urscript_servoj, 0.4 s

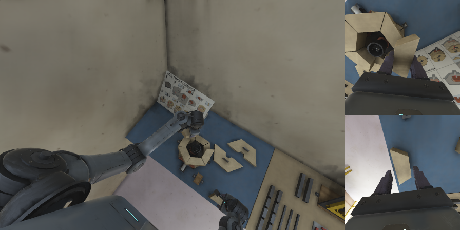R joints -24 -3 10 98 -4 -74 80, 262 -292 90, 0 0 -100, 100 4 0, 57. L joints 16 -5 -12 76 -41 -93 10, 482 83 207, 0 0 -100, 69 72 0, 45. Torso joints 728. Base. Camera 209 35 1018, 34 24 -91, 58 -81 0
servoj([-0.4223, -0.0596, 0.1761, 1.7154, -0.0622, -1.2901, 1.4037]) # right
rq_move(101) # right
servoj([0.2714, -0.0882, -0.2106, 1.3206, -0.7111, -1.6177, 0.1711]) # left
rq_move(134) # left
set_torso([0.728])
set_base([0.000, 0.000, 0.0000])

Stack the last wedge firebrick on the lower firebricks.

servoj([-0.4225, -0.0611, 0.1779, 1.7159, -0.0638, -1.2914, 1.4029]) # right
servoj([0.4313, -0.0934, -0.3185, 1.0884, -0.8086, -1.5053, 0.0966]) # left
rq_move(165) # left
set_base([0.000, 0.000, -0.0002])
